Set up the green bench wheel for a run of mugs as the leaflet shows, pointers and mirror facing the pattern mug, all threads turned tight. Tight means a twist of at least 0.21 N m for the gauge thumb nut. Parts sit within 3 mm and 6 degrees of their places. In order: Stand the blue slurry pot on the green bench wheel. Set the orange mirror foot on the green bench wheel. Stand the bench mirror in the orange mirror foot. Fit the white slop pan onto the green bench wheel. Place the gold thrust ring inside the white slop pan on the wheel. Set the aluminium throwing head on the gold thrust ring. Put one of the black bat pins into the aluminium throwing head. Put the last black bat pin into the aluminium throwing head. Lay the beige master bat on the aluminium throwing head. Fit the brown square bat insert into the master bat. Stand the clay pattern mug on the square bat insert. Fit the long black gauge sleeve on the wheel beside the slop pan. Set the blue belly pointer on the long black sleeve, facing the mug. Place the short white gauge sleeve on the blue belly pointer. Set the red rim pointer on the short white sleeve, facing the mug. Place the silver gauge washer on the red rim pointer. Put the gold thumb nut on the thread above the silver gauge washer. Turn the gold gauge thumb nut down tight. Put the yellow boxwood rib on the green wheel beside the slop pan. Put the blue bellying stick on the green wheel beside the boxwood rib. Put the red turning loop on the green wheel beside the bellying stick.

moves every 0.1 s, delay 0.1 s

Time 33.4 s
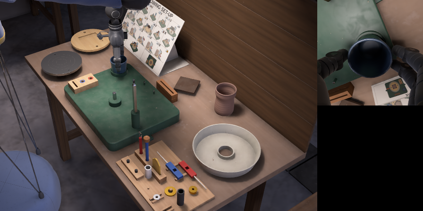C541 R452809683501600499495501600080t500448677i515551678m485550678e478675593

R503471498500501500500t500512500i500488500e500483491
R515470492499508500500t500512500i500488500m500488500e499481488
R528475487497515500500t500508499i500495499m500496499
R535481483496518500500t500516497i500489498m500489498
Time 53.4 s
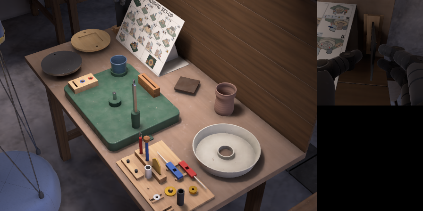C541 R446795799520598508445505583030t500473677i515525678m485526678e440660697

R498520499
R499519500
R499519500
R499516500
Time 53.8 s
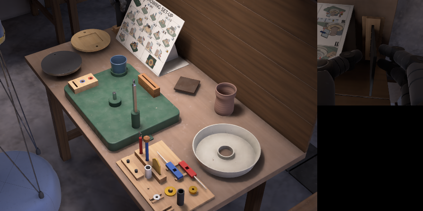C541 R446804799520598508444505583030t500473677i515525678m485526678e439666698

R499509500
hold
hold
Rt500504500i500496500m500495500
R499499500t500505500i500495500
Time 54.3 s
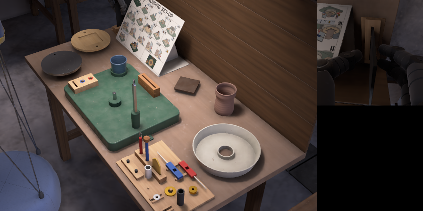C541 R446805799520598508444505583030t500473677i515525678m485526678e439668698

Rt500505500i500495500m500495500
Rt500505500i500495500m500494500
Rt500505500i500495500m500495500
Rt500505500i500495500m500494500
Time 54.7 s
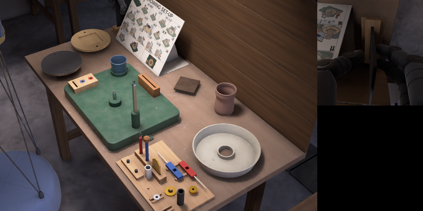C541 R446806799520598508444505583016t500480677i515519678m485518678e439668698

Rt500505500i500495500m500494500
Rt500505500i500495500m500494500
Rt500505500i500495500m500494500
Rt500505500i500495500m500494500
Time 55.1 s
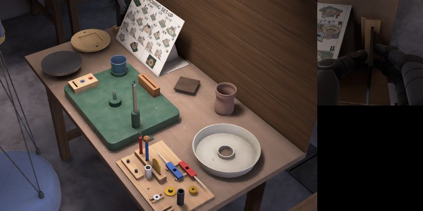C541 R446805799520598508444505583005t500485677i515514678m485513678e439668698

Rt500501500i500495500m500499500
Rt500501499i500499499m500498499
Rt500509496i500494497m500492496
Rt500517492i500489494m500486494
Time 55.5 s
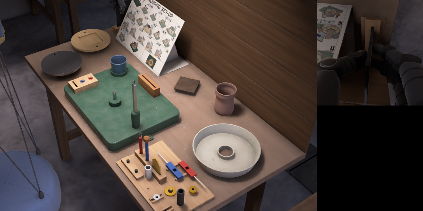C541 R446806799520598508444505583001t500487676i515511678m485510678e439668698

Rt500522489i500484493m500483492
hold
Rt500520490
hold
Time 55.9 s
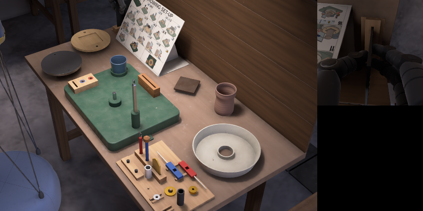C541 R446806799520598508444504583000t500488676i515510678m485510678e439668698

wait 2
R498489499
R498481499e500489500
R499477500e499485501
R498476499
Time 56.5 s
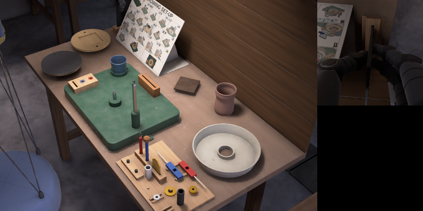C541 R446800799520598508444504583000t500488676i515510678m485510678e440664697

R496471493500497500500
R493467486500493499500
R491459480500490499500
R489453476500488500500e515462475
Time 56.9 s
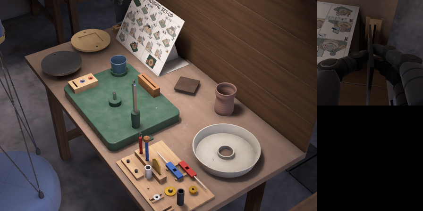C541 R444786794520597510437505578000t500488676i515510678m485510678e445652691

R489450475500487500500e514459472
R490451473500487500500e514461469
R493456468500487500500e515464465
R497462461500486500500
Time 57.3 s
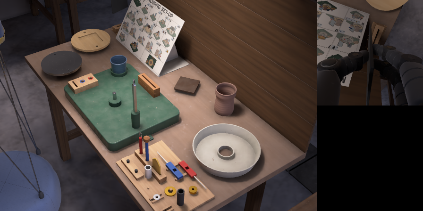C541 R440766782519597515423504564000t500488676i515510678m485510678e452634676

R501473454500485500500
R506482449500486500500e521483449
R510491447499487501500e521488447
R511496447499487501500e520493446
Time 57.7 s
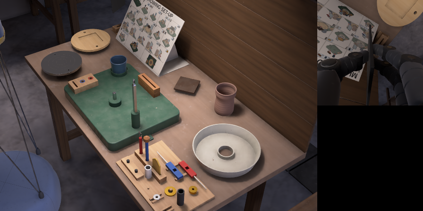C541 R443758758515597520411505545000t500488676i515510678m485510678e461624654

R511499447500487500500e519497444
R511499446500487500500e517498441
R512498446500487500500e515499440
R512499446500488500500e512500440
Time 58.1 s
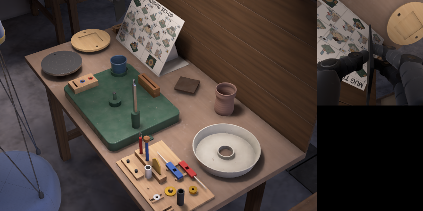C541 R449758734511597523404505526000t500489676i515510678m485510678e468622629

R512499447500488500500e510502438
R512499447500488500500e507503436
R512498447500488501500e504504435
R512499447500487501500e501505435
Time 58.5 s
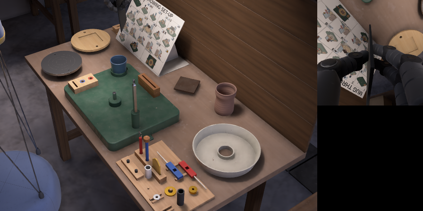C541 R455758711506597525400504508000t500489676i515510678m485510678e471622601

R513498448500487500500e498506435
R512499447500488500500e495509435
R514503448500488500500e493511437
R515505450500487500500e491512440
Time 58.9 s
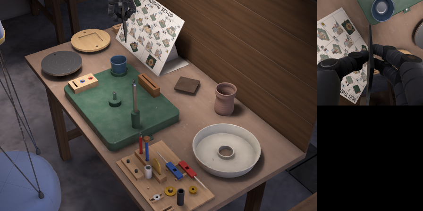C541 R460759691502596526400505492000t500489676i515510678m485510678e469625574

R517510452500488500500e490515445
R519513454500488500500e490525446
R520516456500488500500e491542445
R521520456500488500500e490554446
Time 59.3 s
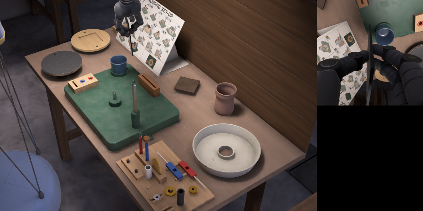C541 R470766668496596527404504471000t500489676i515510678m485510678e465636550

R522522456500488500500e487553449
R522522456500487500500e486542459
R522521457501487500500e485527467
R522520458501488500500e486514473
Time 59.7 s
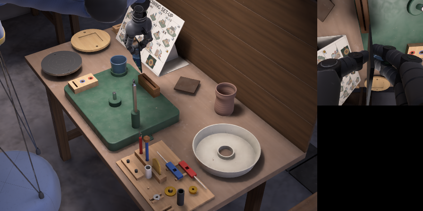C541 R479775651491596526411504455000t500489676i515510678m485510678e459653531

R518518463500490500500e489513480
R514512471500492500500e492515486
R507507484e495514491
R502501495500499499500
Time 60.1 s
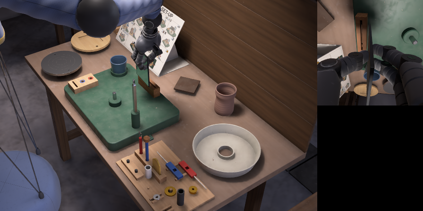C541 R486782638488596526417504445000t500489676i515510678m485510678e456659524

R499499500
hold
hold
R502498504499499501500
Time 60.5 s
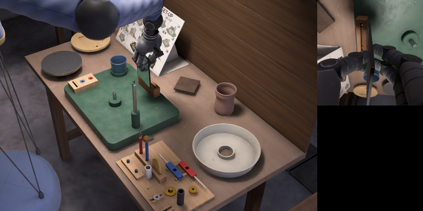C541 R486782638488596525417504445000t500489676i515510678m485510678e455659524

R507499507499499502500
R510499510499499503500
R510499510499499503500
R510498510499499503500
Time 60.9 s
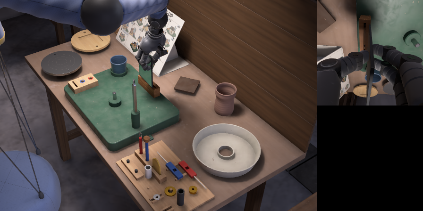C541 R490783642484596523418500443000t500489676i515510678m485510678e460658531

R509498508499499503500
R505499505
hold
R498499500
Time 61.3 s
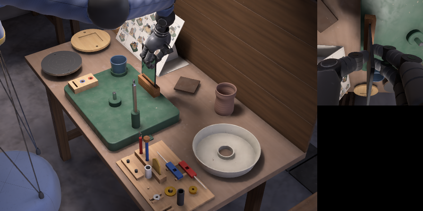C541 R493783644481596522418497442000t500489676i515510678m485510678e462658536

hold
hold
hold
R498498501500500501500
hold
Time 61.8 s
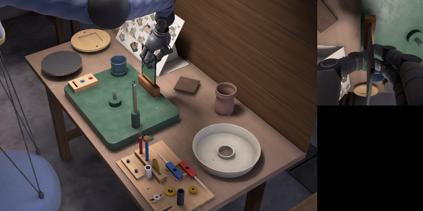C541 R493783644481596522418497443000t500489676i515510678m485510678e462658536

R498498500500500501500
hold
hold
R499498500
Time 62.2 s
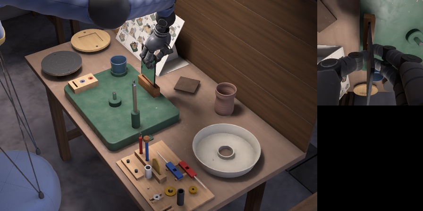C541 R493783644480595522418496443000t500489676i515510678m485510678e462658536

hold
R499499500499500500500
hold
R499500500
R498501500
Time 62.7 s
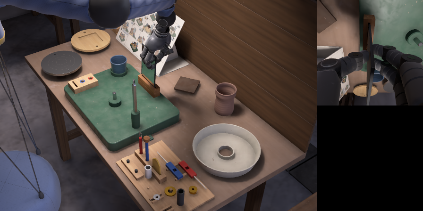C541 R493784644480596521418495443000t500489676i515510678m485510678e463658537

R498501500
R498500500
hold
R499499500
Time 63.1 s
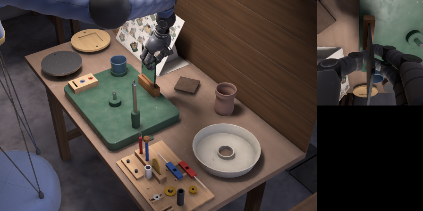C541 R493785644480596521418495443000t500489676i515510678m485510678e463659537

hold
hold
R499498500500500499500
R499498500499500498500
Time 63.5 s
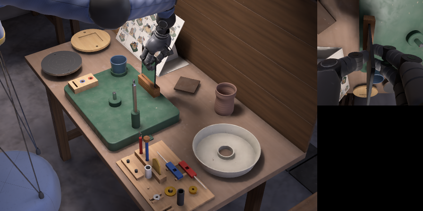C541 R493785644481596521418496443000t500489676i515510678m485510678e463659537

R498498501498500498500
R497499503498500499500
R496501504497500498500
R496502504497500498500
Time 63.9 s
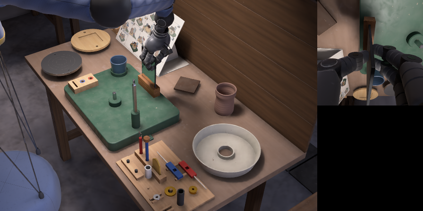C541 R492786645483597517418496443000t500489676i515510678m485510678e464658539

R496503503497500500500e506497513
R497505501498500501500
R498504501499500501500
R498504500499500502500
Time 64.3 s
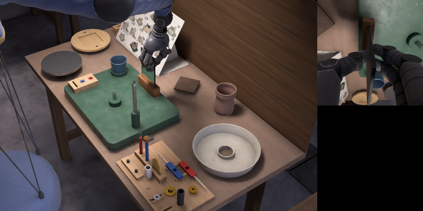C541 R492789645482597514418493443000t500489676i515510678m485510678e466658543

hold
R498500501
hold
hold
Rt500514494i500488495m500487494
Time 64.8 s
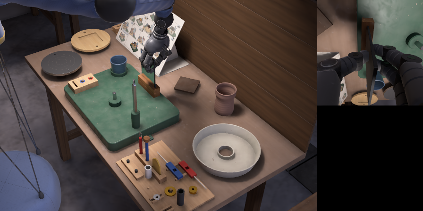C541 R491789645481597514418492443002t500487676i515512678m485512679e466658544

Rt500505498i500496498m500495498
Rt500499500i500501500m500501500
Rt500498500i500502500m500502500
Rt500497500i500503500m500503500
Rt500496500i500504500m500504500
R499499500t500492500i500506500m500507500
Rt500495500
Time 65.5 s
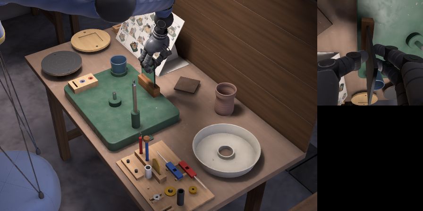C541 R492790645481597514418492443010t500483676i515515678m485515678e466658544

hold
hold
R498496500i500501500
R498484500
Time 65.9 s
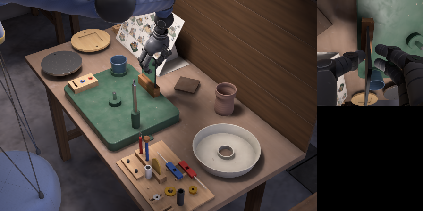C541 R491789645481597514418492443016t500480676i515519678m485519679e466658544

R499471501
R499461501
R499459498t500495500i500505500m500504499
R507466490499500499500t500487500i500513500m500512499e495488494
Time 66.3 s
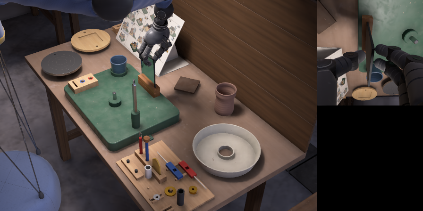C541 R492775645481597515418493443018t500479676i515520678m485520678e464653540

R516477481498500498500t500479501i500521500m500520500e495490493
R524489472498500498500t500474500i500524500m500525500e495496492
R530498465497500498500t500479500i500521500m500522500e495498490
R532503462497500497500m500514500
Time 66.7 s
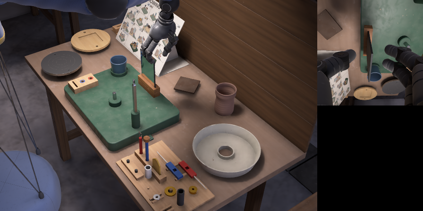C541 R504770631484598512418494443072t500451676i515546678m485546678e461650535

R532502462497500496500
R532503462497500496500
R532504462497500496500e498503496
R531509463497500496500e500502500
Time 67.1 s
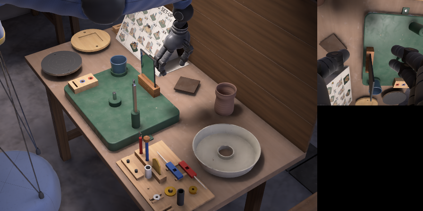C541 R519772614489599508418496443079t500448676i515550678m485550678e459652531

R531514465497500496500e501504501
R529520466e503507504
R528524467498500497500
R528526468498500497500
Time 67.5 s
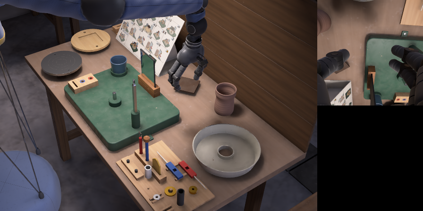C541 R532782599492600506418496443079t500448676i515550678m485550678e459654532

R527526468498500497500
R527527468498501497500
R527527468498501497500
R527527468498500496500
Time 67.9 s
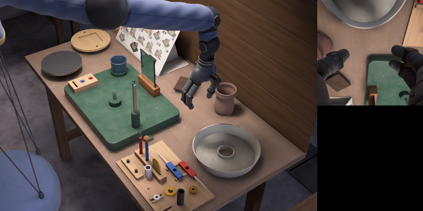C541 R544794585494600503417497444079t500448676i515550678m485550678e462659535

R527526468e509516516
R527526468499500497500e511515519
R528526469498500496500
R528527469
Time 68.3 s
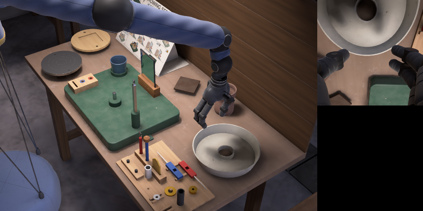C541 R556805573497600502417498444079t500448676i515550678m485550678e465665542

R526526470498500497500
R522522474e508533523
R516516480499500497500e505534516
R508509489
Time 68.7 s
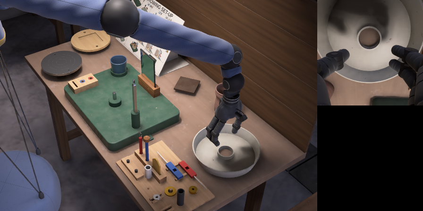C541 R567815561499600500417499444079t500448676i515550678m485550678e468676549

R501501496
hold
hold
hold
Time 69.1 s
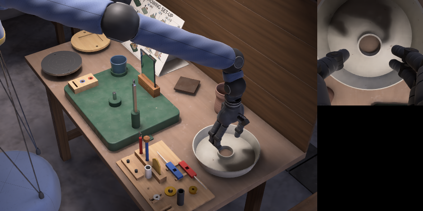C541 R567815561500600500417500444079t500448676i515550678m485550678e468677549

hold
R499511501e503521514
R499523501e504532519
R498527501
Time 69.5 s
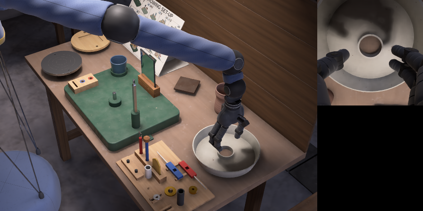C541 R567821561500600500417500444079t500448676i515550678m485550678e468682551

R499523502
R498520501500501499500
R498517500
R497509500
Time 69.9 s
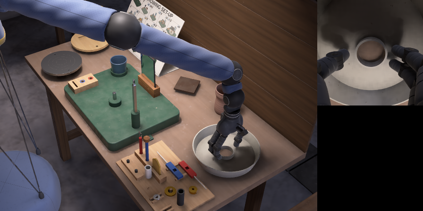C541 R567831561500600500417500445079t500448676i515550678m485550678e469690556

R498501501
hold
Rt500504500i500496500m500496500
Rt500512500i500488500m500488500
Rt500512500
